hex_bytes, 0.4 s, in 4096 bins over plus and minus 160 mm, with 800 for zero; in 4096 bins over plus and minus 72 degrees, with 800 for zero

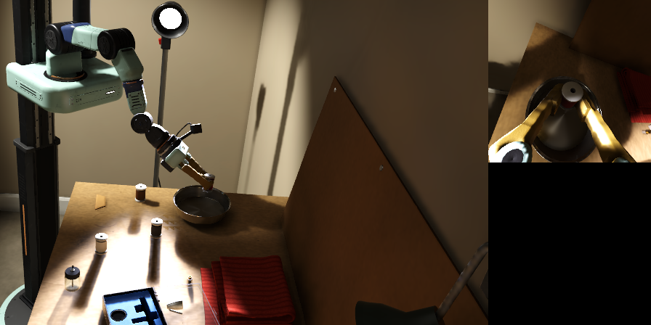R 7 754 1263, 80 57 -15, -4 -21 -98, 16. Camera 1741, 7 48 88, 99 -14 0

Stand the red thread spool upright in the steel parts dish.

6A679D8FA80382F955E5B
